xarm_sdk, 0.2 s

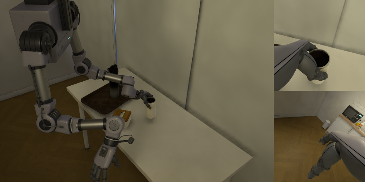R 356 -473 1016, 9 -5 -99, -47 -88 0, 96, tips 15 -12 123, 26 105 124, 5 106 125, -16 106 122, -40 102 103. L 528 233 873, 60 -16 -78, -26 -97 0, 61, tips 15 -9 124, 24 -83 125, 5 -87 125, -14 -84 122, -35 -79 109. Base. Camera 511 -1158 1923, -5 83 -56, 100 6 0
right.set_servo_cartesian([356.1, -472.8, 1015.6, -180.0, -5.9, -27.8])
right.set_gripper_position(850)
right.move_thumb(15.0, -12.1, 123.1)
right.move_index(25.9, 105.4, 124.4)
right.move_middle(5.0, 106.3, 125.3)
right.move_ring(-16.1, 106.2, 121.7)
right.move_little(-39.7, 102.0, 103.2)
left.set_servo_cartesian([527.8, 233.1, 873.0, 179.9, -38.3, -14.9])
left.set_gripper_position(541)
left.move_thumb(14.6, -8.7, 124.5)
left.move_index(23.8, -82.9, 125.3)
left.move_middle(5.0, -86.7, 125.3)
left.move_ring(-14.1, -84.2, 121.9)
left.move_little(-34.8, -79.2, 109.0)
base.move(0.0, 0.0, 0.0)

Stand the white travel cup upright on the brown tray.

right.set_servo_cartesian([356.5, -472.8, 1015.7, -180.0, -6.0, -27.8])
left.set_servo_cartesian([527.6, 233.1, 885.3, 179.9, -38.4, -14.9])
left.set_gripper_position(410)
left.move_thumb(15.6, -16.6, 124.4)
left.move_index(23.7, -80.3, 125.2)
left.move_middle(5.0, -80.9, 124.9)
left.move_ring(-14.1, -82.7, 121.9)
left.move_little(-34.9, -79.6, 109.0)
